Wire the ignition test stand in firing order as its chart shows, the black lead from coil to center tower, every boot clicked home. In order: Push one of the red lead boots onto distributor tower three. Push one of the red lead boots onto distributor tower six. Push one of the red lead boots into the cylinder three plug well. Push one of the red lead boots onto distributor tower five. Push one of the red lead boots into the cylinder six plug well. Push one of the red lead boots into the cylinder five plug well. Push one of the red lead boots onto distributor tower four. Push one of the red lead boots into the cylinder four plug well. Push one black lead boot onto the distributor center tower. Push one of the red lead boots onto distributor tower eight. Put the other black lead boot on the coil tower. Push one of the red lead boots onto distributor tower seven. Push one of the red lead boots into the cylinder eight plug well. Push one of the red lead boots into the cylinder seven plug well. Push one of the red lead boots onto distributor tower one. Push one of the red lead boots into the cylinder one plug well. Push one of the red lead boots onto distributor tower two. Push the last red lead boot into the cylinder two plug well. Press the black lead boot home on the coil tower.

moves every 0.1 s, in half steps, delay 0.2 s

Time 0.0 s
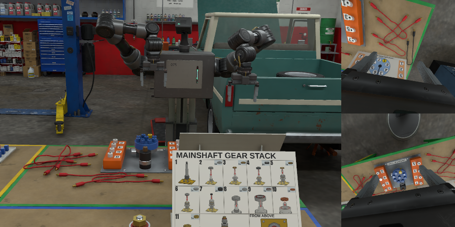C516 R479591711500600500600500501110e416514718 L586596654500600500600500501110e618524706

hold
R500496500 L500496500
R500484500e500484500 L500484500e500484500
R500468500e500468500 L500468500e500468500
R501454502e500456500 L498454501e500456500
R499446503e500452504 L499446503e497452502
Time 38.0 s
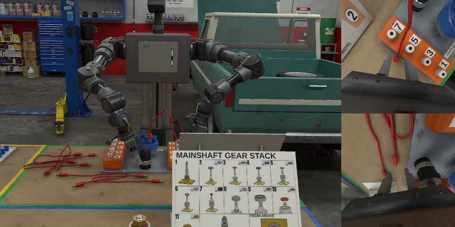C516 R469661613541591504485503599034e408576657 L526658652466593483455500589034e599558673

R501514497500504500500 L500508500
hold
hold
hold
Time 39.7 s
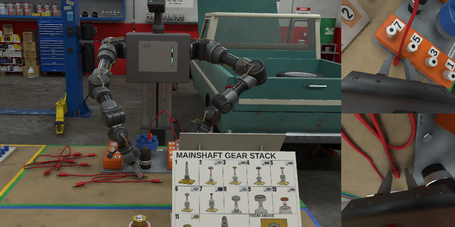C516 R471675612545589503492500600034e417584659 L525663652450584479457497590034e607567681

hold
hold
hold
L504500502508518497500
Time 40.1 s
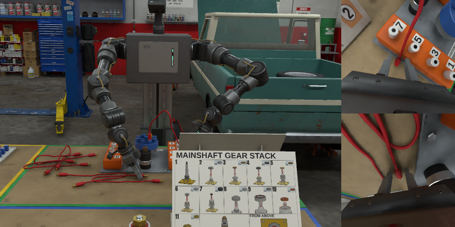C516 R471675611545589504493500600034e416584659 L526664651450584480457496590034e608567681

R502504499 L510500505518538498500
L508506502520544502500
L500516504521542503500
L496522505515532502500
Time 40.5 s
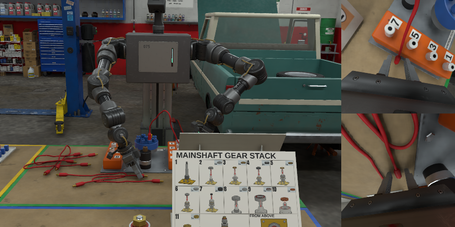C516 R471675611545589504493500600034e416584659 L527664651448585498477488597034e604564678

L494524501508518502500
L497524502
R501500502499500498466 L497520499500502500466
R501500502 L497510499
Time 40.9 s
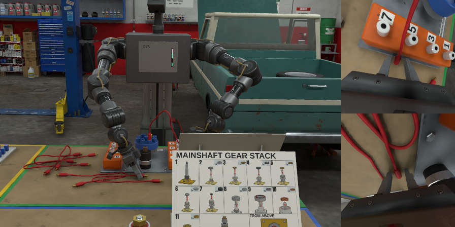C516 R471675611545589504493500600034e416584659 L526669652447584513493480598034e597567673

R498500501500500500500 L498504501
hold
hold
hold
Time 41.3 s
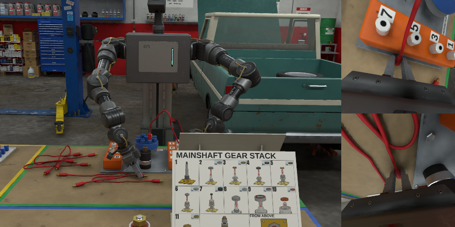C516 R471675612546589503493500600015e415584659 L526671652447584513493480598016e596567673

R501498502 L500498500
R500488500 L500486500
R500474500 L500474500
R500460500 L498462501
R498456501 L498456501e508464497
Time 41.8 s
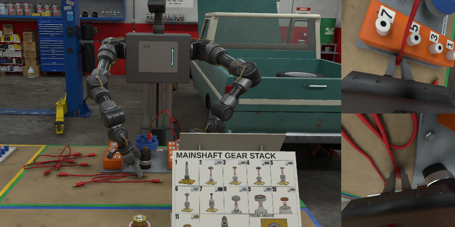C516 R471673611546589503493500600015e413583659 L526669652447584513493480598015e597566673

R498468501 L500468500
hold
hold
hold
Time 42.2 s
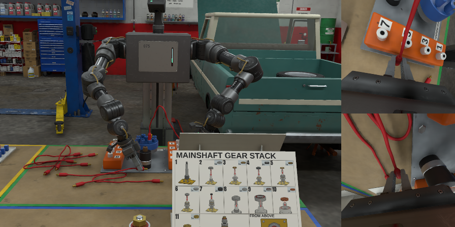C516 R471666612546589503493500600015e409579658 L526662652448584513493480598015e598561673

L500500500
hold
R501500502
hold
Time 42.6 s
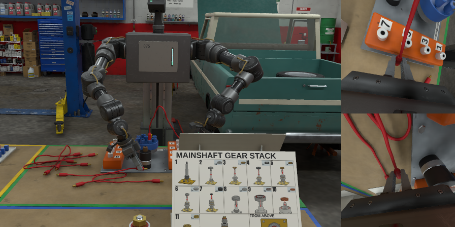C516 R471666612546589503493500600015e409579658 L526662652447584513493480598015e598561673

hold
hold
R500482500
R498462501
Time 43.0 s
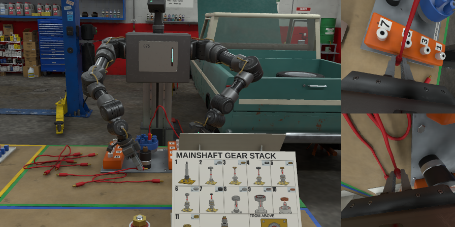C516 R471666612546589503493500600015e410579658 L526662652447584513493480598015e598561673

R492440503
R485426502
R472410504499498498500
R457404506497494495500
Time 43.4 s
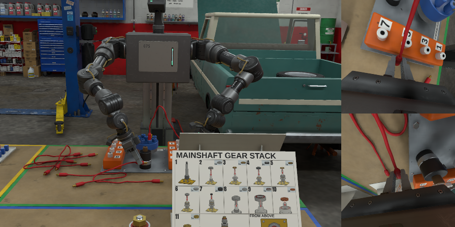C516 R469655612546589503493501600015e403574657 L526662652447584513493480598015e598561673

R440402509493488488500
R428402509487484482500
R419406510482480478500
R415410511480478475500
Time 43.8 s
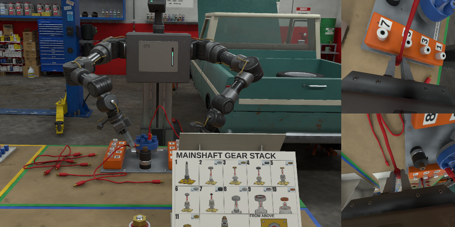C516 R458634613552586501486508599015e383565660 L526662652447584513493480598015e598561673

R413416512478478476500e397468554
R410418511476478477500e403464560
R409420512476480477500
R407422513475482478500
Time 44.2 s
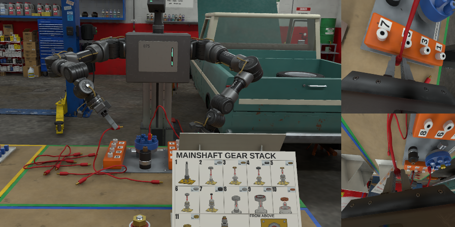C516 R439616616566575497473527592015e361558671 L526662652447584513493480598015e598561673

R406422511472482477500
R404424513472482477500
R404426513473484479500
R406424511471486480500
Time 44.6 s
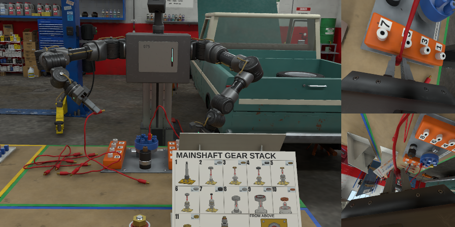C516 R419599618578562492468550581015e346553685 L526662652447584513493480598015e599561673

R406424511468486480500
R406426511468488480500
R409426512470488481500
R410424511470490481500
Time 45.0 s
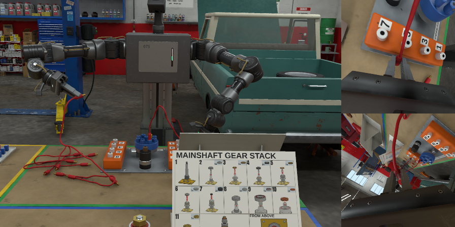C516 R398583621587548488470571564015e338548695 L526662652447584513493480598015e599561673

R419426510468492482500
R430430508468492482500
R445438506472494485500
R458444505475496487500
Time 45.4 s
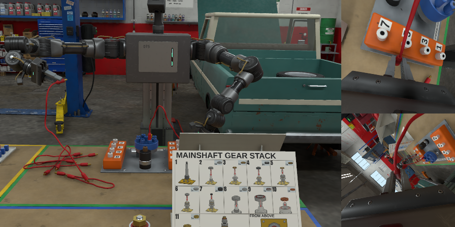C516 R380568623593532484477587543015e336540699 L526662652447584513493480598015e599561673

R474456504485496491500
R487464501492498495500
R497478499
hold
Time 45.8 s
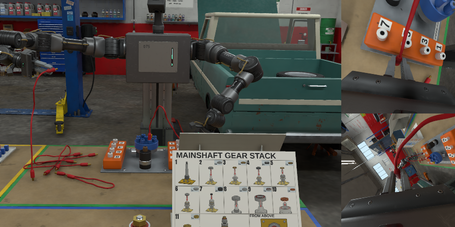C516 R374558624596523483483593531015e337533699 L526662652447584513493480598015e599561673

hold
hold
hold
hold
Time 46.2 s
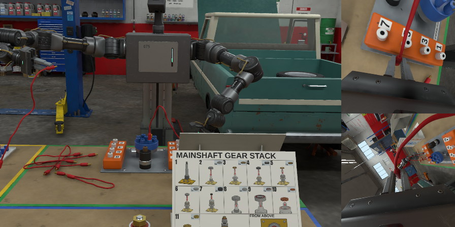C516 R374557624596523483483593531015e337533699 L526662652447584513493480598015e599561673

R501500502
hold
hold
hold
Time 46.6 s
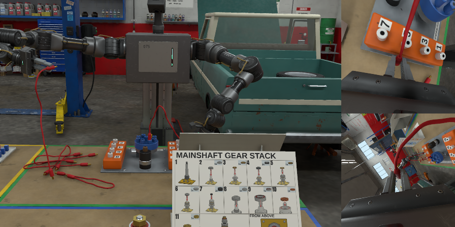C516 R374557624596523483483593531015e337533699 L526662652447584513493480598015e599561673

hold
hold
hold
hold
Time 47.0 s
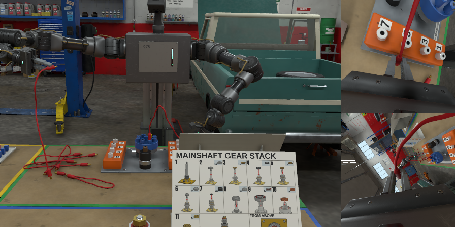C516 R374557624596523483483593531015e337533699 L526662652447584513493480598015e599561673

hold
hold
hold
hold
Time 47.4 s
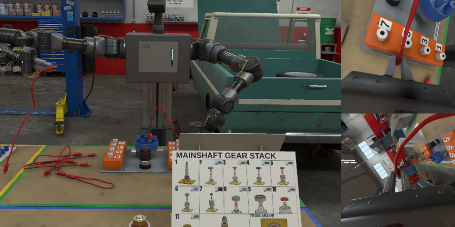C516 R374557624596523483483593531015e337533699 L526662652447584513493480598015e599561673

hold
hold
hold
hold
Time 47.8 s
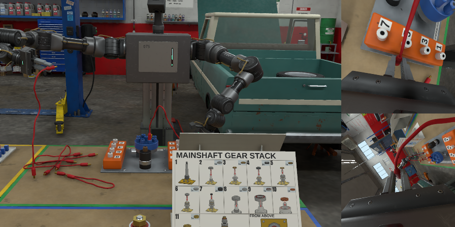C516 R374557624596523483483593531015e337533699 L526662652447584513493480598015e599561673

hold
hold
hold
hold
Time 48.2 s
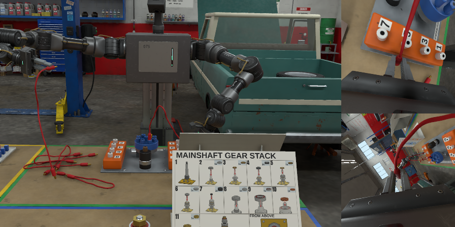C516 R374557624596523483483593531015e337533699 L526662652447584513493480598015e599561673

hold
hold
hold
hold
